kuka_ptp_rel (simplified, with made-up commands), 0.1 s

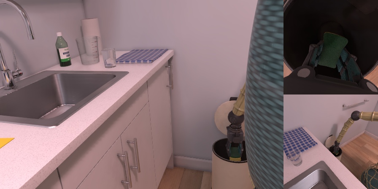R joints 81 29 21 71 -56 -20 56, 701 -420 332, 0 0 -100, -55 -84 0, 49. Torso joints 564. Camera -193 500 1209, 86 -36 -36, -41 -91 -9

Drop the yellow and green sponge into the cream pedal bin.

PTP_REL {A1 0.04, A2 0.05, A3 0.04, A4 0.03, A5 0.02, A6 -0.06, A7 -0.07}
GRIP(89.3)
